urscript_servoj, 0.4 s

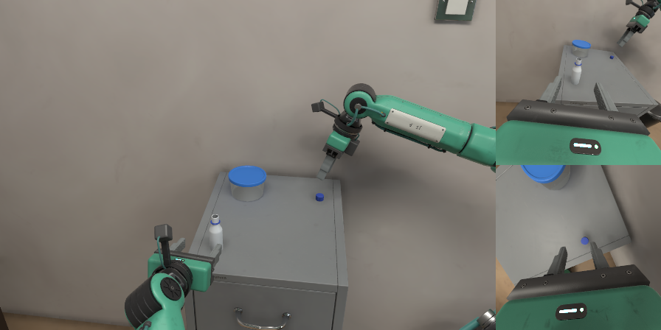R joints 61 32 -51 79 -116 87 7, 738 -210 96, 23 22 -95, 47 -88 -9, 46. L joints 19 35 -16 99 87 -44 132, 670 215 96, 61 -75 -25, -78 -63 -1, 66. Torso joints 547. Camera 48 561 673, 70 -53 -48, -60 -80 0
servoj([1.0636, 0.5534, -0.8941, 1.3748, -2.0294, 1.5098, 0.1271]) # right
rq_move(148) # right
servoj([0.3296, 0.6150, -0.2798, 1.7281, 1.5259, -0.7618, 2.3080]) # left
rq_move(102) # left
set_torso([0.547])

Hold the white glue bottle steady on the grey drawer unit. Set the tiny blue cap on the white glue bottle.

servoj([1.0829, 0.5155, -0.9567, 1.2926, -2.1327, 1.5057, 0.1773]) # right
servoj([0.3820, 0.5376, -0.3448, 1.6383, 1.4635, -0.7378, 2.3031]) # left
